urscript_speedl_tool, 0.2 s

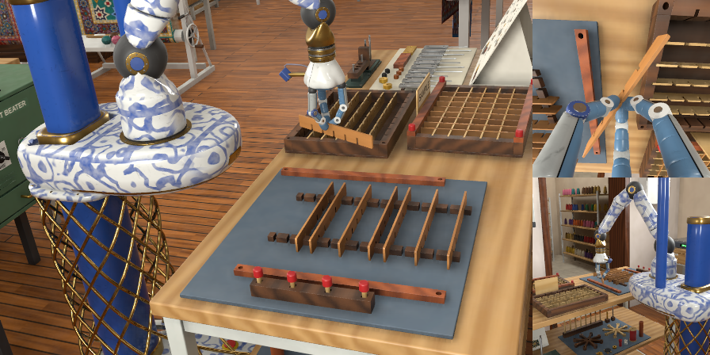R 75 564 1407, 1 100 -1, 77 0 64, 0, tips 0 -11 146, 5 4 145, -5 4 146. Base. Camera 671, -5 44 90, 99 12 0

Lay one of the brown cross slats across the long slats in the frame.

speedl(in_tool([0.104, 0.124, 0.001, -0.02, 0.02, -0.70]), a=5)
rq_move(244)
set_thumb([0.000, 0.000, 0.000])
set_index([0.000, 0.000, 0.000])
set_middle([0.000, 0.000, 0.000])
set_base([0.000, 0.000, 0.00])
